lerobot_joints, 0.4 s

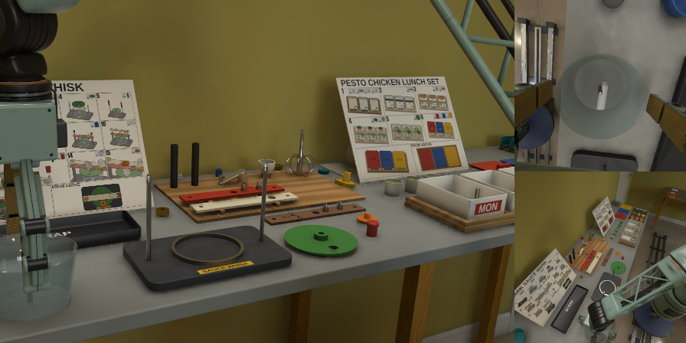R joints 47 34 100 0 46 -47, 558 -557 929, 0 0 -100, 0 -100 0, 164. Torso joints 22. Base. Camera 651 259 1303, -48 -83 -28, -87 48 6
{"j1.pos": 46.5, "j2.pos": 33.9, "j3.pos": 100.4, "j4.pos": 0.0, "j5.pos": 45.7, "j6.pos": -46.5, "grip.pos": 93, "t1.pos": 22.4, "forward.pos": 0.0, "left.pos": 0.0, "turn_left.pos": 0.0}

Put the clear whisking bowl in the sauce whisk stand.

{"j1.pos": 46.5, "j2.pos": 33.9, "j3.pos": 100.4, "j4.pos": 0.0, "j5.pos": 45.7, "j6.pos": -46.5, "grip.pos": 71, "t1.pos": 22.4, "forward.pos": 0.1, "left.pos": 0.0, "turn_left.pos": 0.0}
